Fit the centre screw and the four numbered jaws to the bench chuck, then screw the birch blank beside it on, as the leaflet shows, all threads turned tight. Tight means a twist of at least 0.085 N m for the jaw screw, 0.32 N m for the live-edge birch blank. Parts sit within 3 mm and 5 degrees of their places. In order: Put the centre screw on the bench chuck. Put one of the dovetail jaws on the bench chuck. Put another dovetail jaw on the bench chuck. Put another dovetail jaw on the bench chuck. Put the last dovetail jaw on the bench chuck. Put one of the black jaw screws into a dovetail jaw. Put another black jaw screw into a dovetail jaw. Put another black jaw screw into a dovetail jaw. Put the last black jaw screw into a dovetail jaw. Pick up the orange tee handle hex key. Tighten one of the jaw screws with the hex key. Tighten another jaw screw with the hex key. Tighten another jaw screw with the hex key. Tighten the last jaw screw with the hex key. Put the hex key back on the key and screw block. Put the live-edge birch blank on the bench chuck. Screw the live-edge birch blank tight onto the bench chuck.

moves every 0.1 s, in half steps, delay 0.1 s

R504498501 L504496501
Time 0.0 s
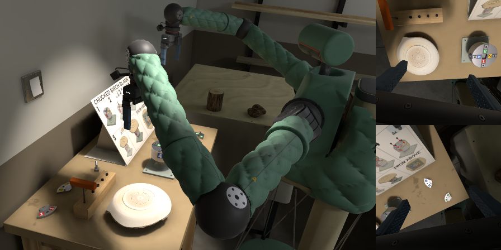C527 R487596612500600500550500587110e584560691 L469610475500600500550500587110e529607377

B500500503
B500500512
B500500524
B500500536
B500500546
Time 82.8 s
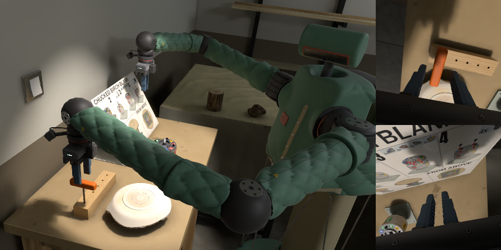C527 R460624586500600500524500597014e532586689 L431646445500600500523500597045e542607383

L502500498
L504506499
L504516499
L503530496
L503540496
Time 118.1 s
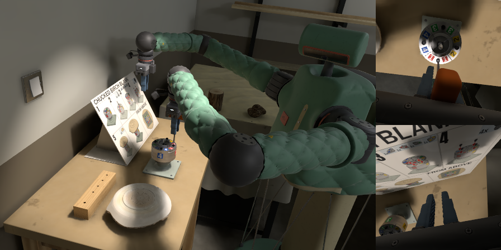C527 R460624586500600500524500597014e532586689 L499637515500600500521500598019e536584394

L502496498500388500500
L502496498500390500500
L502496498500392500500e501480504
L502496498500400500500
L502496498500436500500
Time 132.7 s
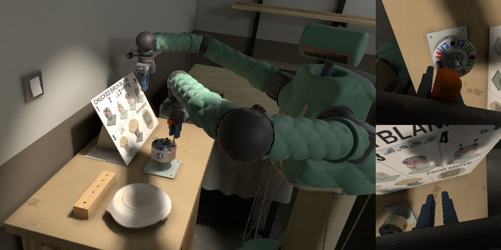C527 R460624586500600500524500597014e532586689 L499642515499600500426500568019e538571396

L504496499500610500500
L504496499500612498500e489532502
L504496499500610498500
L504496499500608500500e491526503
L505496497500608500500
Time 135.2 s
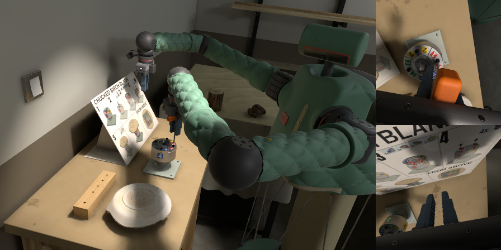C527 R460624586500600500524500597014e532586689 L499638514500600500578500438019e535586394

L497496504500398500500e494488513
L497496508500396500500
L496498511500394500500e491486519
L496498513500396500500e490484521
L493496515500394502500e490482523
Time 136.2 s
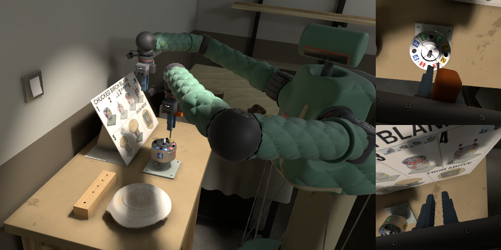C527 R460624586500600500524500597014e532586689 L494637522500600500525500597019e533573402

L492496513502396500500e492484525
L494496511500396500500e492482525
L496496510500396500500e494480523
L497496506500398502500e497480520
L498498502500394500500
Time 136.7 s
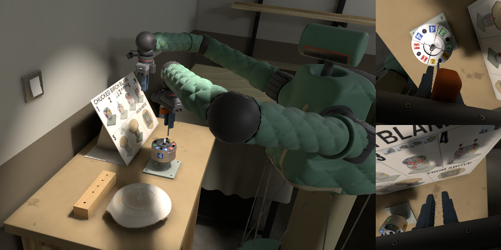C527 R460624586500600500524500597014e532586689 L492637526500600500433500574019e533565407

L500496500502404500500e500480514
L502496498502440500500
hold
L504498499500498500500
L502498498
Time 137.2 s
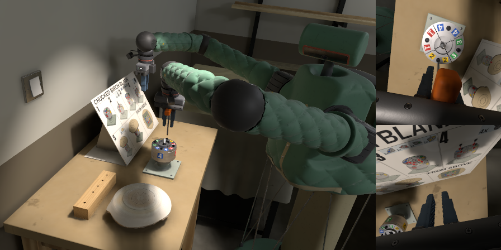C527 R460624586500600500524500597014e532586689 L491637526500600501401500516019e534559409

hold
L502506498
L504514499500502500500
L505516497
L503512496500506502500
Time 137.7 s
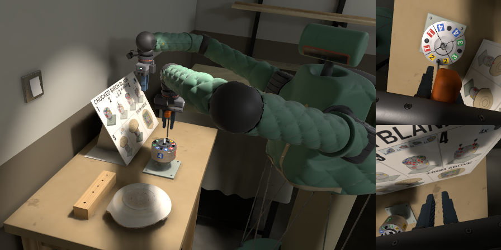C527 R460624586500600500524500597014e532586689 L491640526500600500401500517019e534561409

L502506498500520502500
L502498500500540500500
L504496499500570500500e489528504
L504496499500598500500
L504496499500606500500e486540500
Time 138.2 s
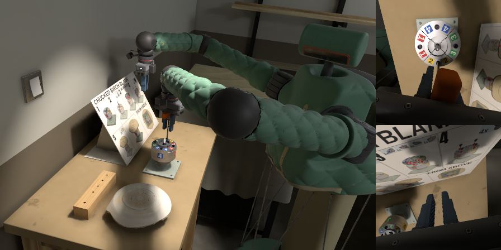C527 R460624586500600500524500597014e532586689 L491641526499600500417500555019e533564408

L504496499500610498500
L504496499500610498500e488538500
L504496499500612500500
L504496499500610500500e490534500
L505496497500610500500
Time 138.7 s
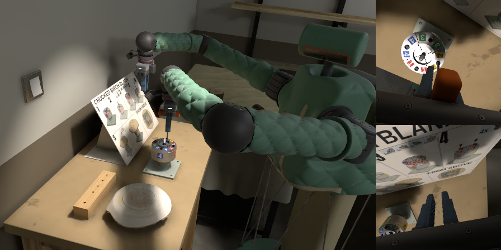C527 R460624586500600500524500597014e532586689 L492641526499600500507500600019e531572406

L505496497500608498500e489534502
L505496497498608498500
L505496497498610500500e488532508
L505496497498610500500
L503496496498612500500e491528506
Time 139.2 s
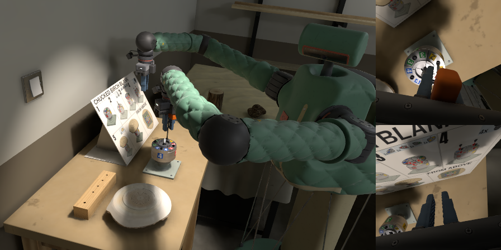C527 R460624586500600500525500597014e532586689 L492641526499600500590500544019e530580405

L503496496498610500500
L503496496498612500500e490526508
L503496496498610500500e493520505
L503496496498608500500
L502496498498610500500e490524510
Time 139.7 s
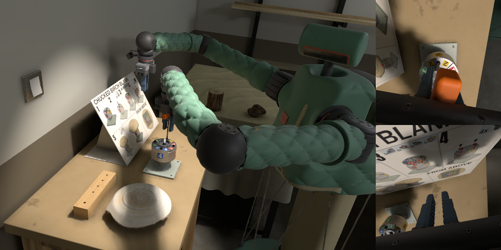C527 R460624586500600500524500597014e532586689 L492641526500600501582501443019e529585405

L502496498498610500500
L502496498500608500500e492522509
L502496498500610500500
L502496498500612500500e495518505
L502498498500610500500
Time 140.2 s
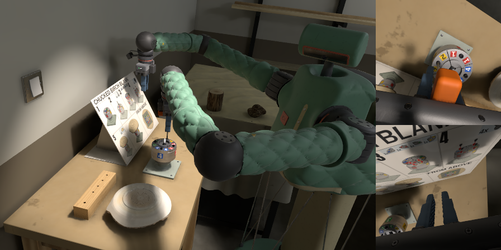C527 R460624586500600500524500597014e532586689 L491641526500600500492500400019e528591405

L502498498500612500500
L502496498500608500500e492522509
L502496498500600500500
L502492498
L502486498500496502500e497496508
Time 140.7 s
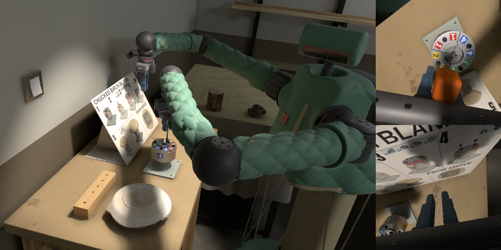C527 R460624586500600500524500597014e532586689 L491641526500600500414500450019e527595405

L502480498500442500500e499484504
L504482499500406500500e499482506
L504488499500396500500e500488502
L503490496500392500500e499488504
L503492496500394500500e499488504
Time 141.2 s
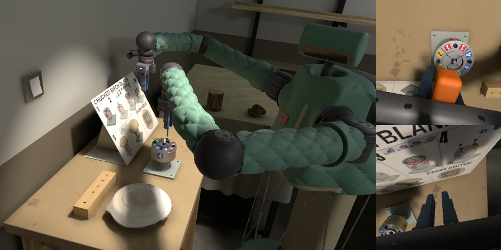C527 R460624586500600500524500597014e532586689 L492638526500600500466500406019e528590405

L502492498500392500500e499488504
L502494498500394500500e499488506
L504494499500392500500
L504496499500392500500
L504498499500394500500e499486508
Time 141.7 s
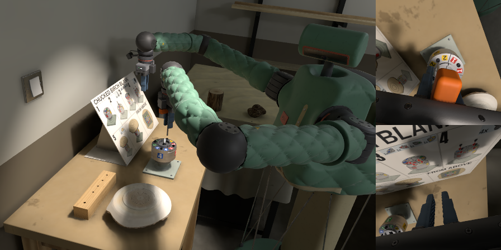C527 R460624586500600500524500597014e532586689 L492637526500600500563500422019e529585405

L502496498500390500500
L502494498500388500500e498482510
L504498499500388500500
L504496499500390500500e501480508
L504498499500390500500
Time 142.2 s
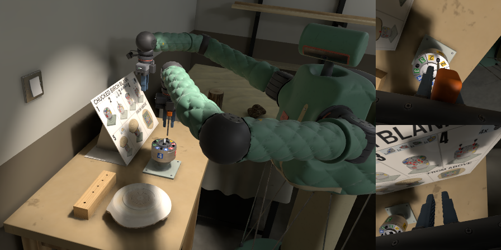C527 R460624586500600500524500597014e532586689 L492637526500600500599500515019e530579405

L502496500500388500500
L502496500500392500500e498482510
L502496498500388500500
L502496498500388500500e503474509
L502496498500388502500
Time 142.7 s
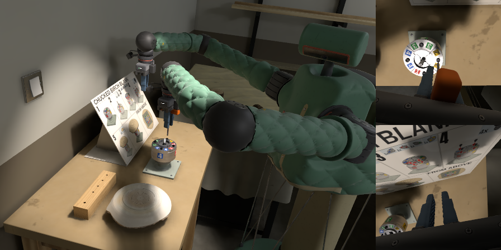C527 R460624586500600500524500597014e532586689 L492637526500600500535500594019e531571406

L502494498500390502500
L502496498502390500500e502478511
L502498498502388500500
L502496498500392500500
L502496498500390500500e501474516
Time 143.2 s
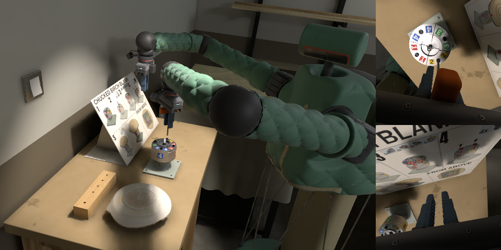C527 R460624586500600500524500597014e532586689 L492637526500600500436500577019e533562408

L502496498500418500500
L502496498500464500500
hold
hold
L504498499
L504506501500498502500
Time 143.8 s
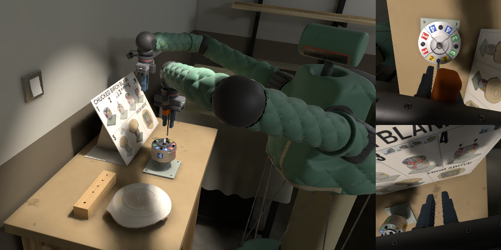C527 R460624586500600500524500597014e532586689 L491637526500600500408500539019e535557409

L502514500
L502516498
L502512498502504500500
L502506498502518500500
L504500499500540500500e489522504
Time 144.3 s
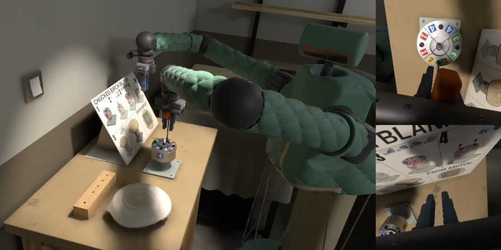C527 R460624586500600500524500597014e532586689 L491641526500600500408500539019e534559409

L504500499500570500500
L504498499500596500500e486538502
L504498499500608500500
L504498499500608500500e486542498
L504498499500606498500
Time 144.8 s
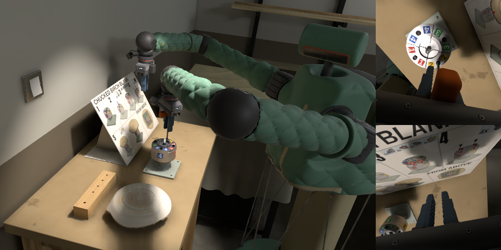C527 R460624586500600500524500597014e532586689 L492641526499600500456500590019e532565408

L505498497500608498500e488540498
L505498497500612498500
L505498497500608500500e490536500
L505498497500608500500
L503498496498610500500e489532504
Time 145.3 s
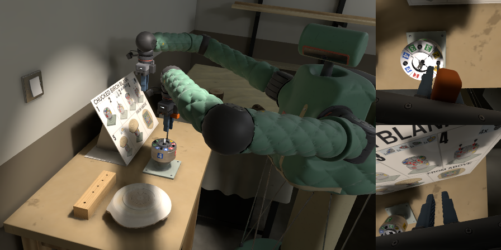C527 R460624586500600500525500597014e532586689 L492641526499600500555500583019e531573406

L502498498498608500500
L502498498498610500500e489530506
L503498496498610500500
L503498496500610500500e491530505
L503498496500608500500
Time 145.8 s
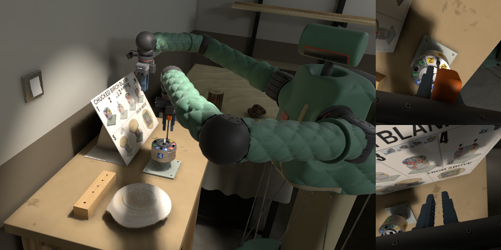C527 R460624586500600500524500597014e532586689 L492641526500600500600500494019e529580405

L502498498498610500500e491526506
L502498498498610500500
L502498498498610500500e493522505
L502498498500610500500
L502498498500610500500e493524503
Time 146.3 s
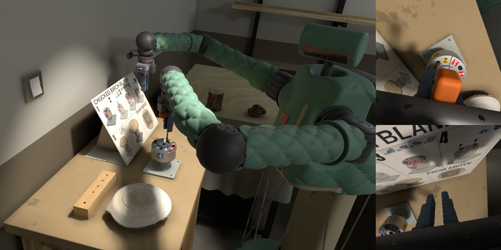C527 R460624586500600500524500597014e532586689 L491641526500600500546500411019e528586405

L502498498500610502500
L502498498500610502500
L502498498500610500500e492526509
L502498498500610500500
L502498498500606500500e495516505
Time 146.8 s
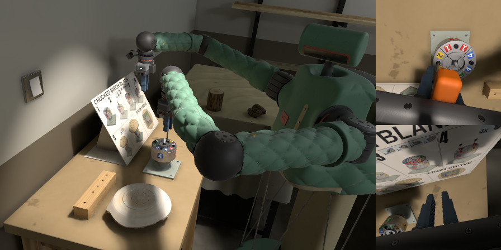C527 R460624586500600500524500597014e532586689 L491641526500600500446500416019e528591405

L502492498500562500500
L502486498500506500500
L502482498500450500500
L502484498500412500500
L504488499500392500500e499484506
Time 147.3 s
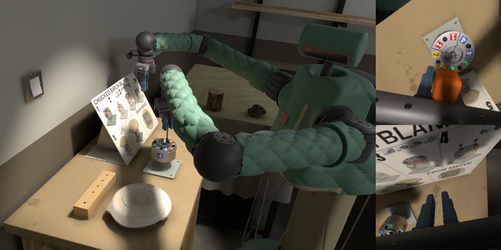C527 R460624586500600500524500597014e532586689 L491640526500600500422500437019e528591405

L502488498500388500500e499480508
L502490498500390500500e499482508
L503492496500392500500e499486508
L505492497500390500500e499488508
L504494499500390500500e499486506
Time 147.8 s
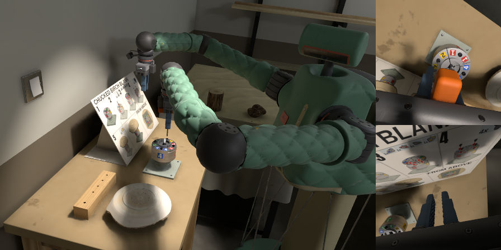C527 R460624586500600500524500597014e532586689 L491638526500600500515500401019e529585405

L504496499500390500500
L502498498500392500500e499488508
L502498498500392500500
L504496499500388500500e501480508
L504496499500390500500
